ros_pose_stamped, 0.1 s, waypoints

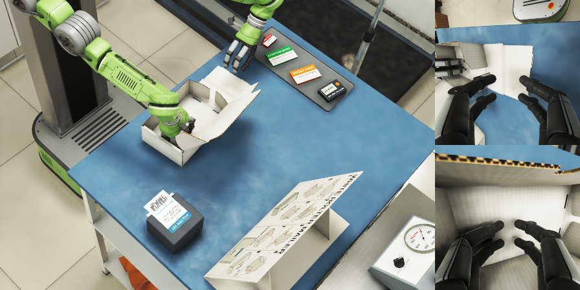R 555 -57 18, -3 30 -95, -10 95 31, 16, tips 19 -13 143, 18 20 147, -18 20 146, -18 -14 144. L 520 233 71, 6 -57 -82, -8 81 -58, 39, tips 18 27 146, 18 -27 146, -18 -28 146, -18 28 147. Base. Camera 1258 -805 1581, -32 43 -84, 73 68 7
right_pose: {position: {x: 0.5549, y: -0.0574, z: 0.0175}, orientation: {x: 0.050, y: -0.987, z: -0.155, w: 0.008}}
right_gripper: {position: 0.0165}
right_thumb: {thumb_x: 0.0188, thumb_y: -0.0128, thumb_z: 0.1429}
right_index: {index_x: 0.0184, index_y: 0.0197, index_z: 0.1466}
right_middle: {middle_x: -0.0184, middle_y: 0.0197, middle_z: 0.1462}
right_ring: {ring_x: -0.0184, ring_y: -0.0137, ring_z: 0.1437}
left_pose: {position: {x: 0.5203, y: 0.2334, z: 0.0710}, orientation: {x: -0.045, y: 0.952, z: -0.302, w: 0.015}}
left_gripper: {position: 0.0389}
left_thumb: {thumb_x: 0.0181, thumb_y: 0.0275, thumb_z: 0.1464}
left_index: {index_x: 0.0184, index_y: -0.0274, index_z: 0.1460}
left_middle: {middle_x: -0.0184, middle_y: -0.0275, middle_z: 0.1463}
left_ring: {ring_x: -0.0184, ring_y: 0.0279, ring_z: 0.1467}
base: {forward: 0.0000, left: 0.0000, turn_left: 0.000}

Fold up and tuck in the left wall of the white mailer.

right_pose: {position: {x: 0.5519, y: -0.0550, z: 0.0040}, orientation: {x: 0.049, y: -0.986, z: -0.158, w: 0.010}}
right_gripper: {position: 0.0291}
right_thumb: {thumb_x: 0.0178, thumb_y: -0.0258, thumb_z: 0.1489}
right_index: {index_x: 0.0184, index_y: 0.0196, index_z: 0.1463}
right_middle: {middle_x: -0.0184, middle_y: 0.0200, middle_z: 0.1462}
right_ring: {ring_x: -0.0184, ring_y: -0.0247, ring_z: 0.1487}
left_pose: {position: {x: 0.5219, y: 0.2383, z: 0.0653}, orientation: {x: -0.046, y: 0.953, z: -0.298, w: 0.016}}
left_gripper: {position: 0.0386}
left_thumb: {thumb_x: 0.0190, thumb_y: 0.0271, thumb_z: 0.1456}
left_index: {index_x: 0.0184, index_y: -0.0277, index_z: 0.1461}
left_middle: {middle_x: -0.0184, middle_y: -0.0272, middle_z: 0.1463}
left_ring: {ring_x: -0.0184, ring_y: 0.0279, ring_z: 0.1461}
base: {forward: 0.0001, left: 0.0005, turn_left: 0.001}
